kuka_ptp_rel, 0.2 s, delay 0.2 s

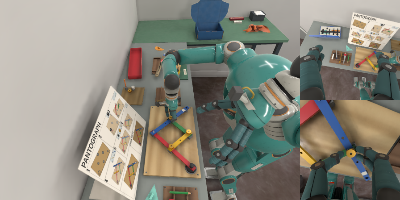R joints 98 38 -61 108 84 -100 165, 426 -15 58, 0 0 -100, 24 -97 0, 29, tips 0 -23 146, 12 22 147, -12 23 147. L joints 89 132 -19 116 -60 82 -55, 378 376 434, 68 -2 -74, 3 -100 6, 126, tips 0 75 145, 12 -74 147, -12 -74 147. Torso joints 408. Base. Camera 505 652 809, 3 -73 -68, -100 2 -6

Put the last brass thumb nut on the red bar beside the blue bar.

R: PTP_REL {A1 2.68, A2 4.05, A3 -0.83, A4 -1.03, A5 3.37, A6 1.09, A7 -13.85}
R: GRIP(29.9)
L: PTP_REL {A1 -0.24, A2 -0.10, A3 0.33, A4 -0.05, A5 -0.04, A6 0.07, A7 0.12}
